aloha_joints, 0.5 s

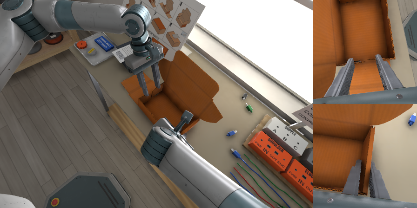R joints 112 23 -111 121 -114 75 106, 617 -60 35, 56 -1 -83, -4 -100 -2, 17. L joints 98 39 -87 93 107 -82 -38, 643 146 77, 1 -34 -94, -100 4 -2, 50. Torso joints 605. Base. Camera 389 -88 601, 37 29 -88, 74 -67 9
[1.710, 0.683, -1.511, 1.626, 1.875, -1.425, -0.658, 0.39, 1.949, 0.402, -1.935, 2.118, -1.990, 1.312, 1.854, 0.14, 0.605, 0.000, 0.000, 0.000]

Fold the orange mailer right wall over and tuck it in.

[1.751, 0.671, -1.508, 1.667, 1.903, -1.369, -0.338, 0.33, 1.952, 0.419, -1.946, 2.129, -1.990, 1.319, 1.839, 0.04, 0.605, 0.000, 0.000, -0.001]
